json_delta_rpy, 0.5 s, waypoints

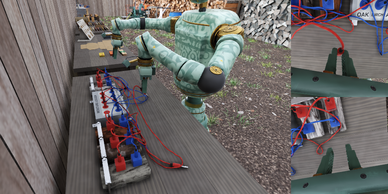R 488 -331 212, 18 -1 -98, -1 -100 1, 28. L 447 197 208, 4 0 -100, -23 -97 -1, 12. Base. Camera 671 848 578, -29 -81 -51, -94 33 0

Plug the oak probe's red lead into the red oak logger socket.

{"right": {"position": {"x": 0.1, "y": 0.0, "z": -0.1}}, "left": {"position": {"x": 133.4, "y": -64.7, "z": -28.0}, "rotation": {"roll": -7.6, "pitch": -28.1, "yaw": -11.0}, "grip": 0.00}}
